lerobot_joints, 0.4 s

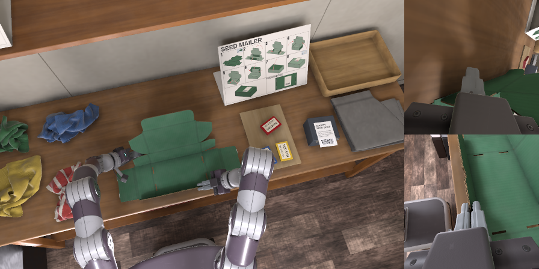R joints 26 50 17 113 -105 -50 -11, 380 -158 66, 14 76 -64, 99 -5 15, 6. L joints 5 69 11 72 -100 -49 112, 593 69 38, 27 -72 -64, -4 -67 74, 0. Torso joints 706. Base. Camera 95 -93 1390, 36 -9 -93, -24 -97 0
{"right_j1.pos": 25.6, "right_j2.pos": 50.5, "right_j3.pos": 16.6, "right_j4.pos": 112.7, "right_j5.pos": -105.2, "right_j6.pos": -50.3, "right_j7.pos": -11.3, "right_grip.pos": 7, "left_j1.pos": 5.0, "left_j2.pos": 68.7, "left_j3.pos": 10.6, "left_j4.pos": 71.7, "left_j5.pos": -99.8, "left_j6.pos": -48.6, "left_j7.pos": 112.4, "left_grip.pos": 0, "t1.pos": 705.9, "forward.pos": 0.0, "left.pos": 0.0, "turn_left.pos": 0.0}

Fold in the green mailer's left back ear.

{"right_j1.pos": 20.2, "right_j2.pos": 63.9, "right_j3.pos": 3.6, "right_j4.pos": 95.7, "right_j5.pos": -131.1, "right_j6.pos": -62.6, "right_j7.pos": 40.8, "right_grip.pos": 0, "left_j1.pos": 5.0, "left_j2.pos": 54.6, "left_j3.pos": 20.9, "left_j4.pos": 87.0, "left_j5.pos": -84.2, "left_j6.pos": -44.1, "left_j7.pos": 91.8, "left_grip.pos": 0, "t1.pos": 705.7, "forward.pos": 0.1, "left.pos": 0.0, "turn_left.pos": 0.0}
